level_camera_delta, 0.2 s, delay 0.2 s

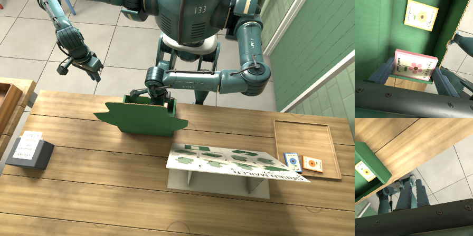R -331 657 472, 0 100 0, -91 0 42, 12. L -60 712 363, 1 100 1, 8 -1 100, 81. Base. Camera 829, 2 91 40, 100 -2 0

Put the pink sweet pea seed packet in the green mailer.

R500500500 L487569499499501501495 B500500500
